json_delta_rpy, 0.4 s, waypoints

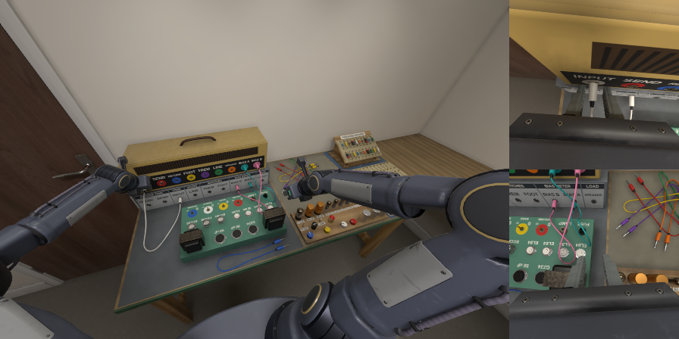R 456 -288 205, 59 9 -80, 15 -99 0, 28. L 681 301 169, 57 0 -82, 1 -100 0, 28. Base. Head -16 41. Camera 54 -23 724, 72 -21 -66, -28 -96 0

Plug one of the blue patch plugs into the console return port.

{"right": {"position": {"x": -0.1, "y": 0.1, "z": -0.1}}, "left": {"position": {"x": -39.9, "y": -25.2, "z": 28.7}, "rotation": {"roll": -0.3, "pitch": -1.1, "yaw": -5.5}, "grip": 0.22}, "base": {"forward": -0.2, "left": 0.0, "turn_left": 0.0}, "head": {"pan": 0.1, "tilt": 0.0}}
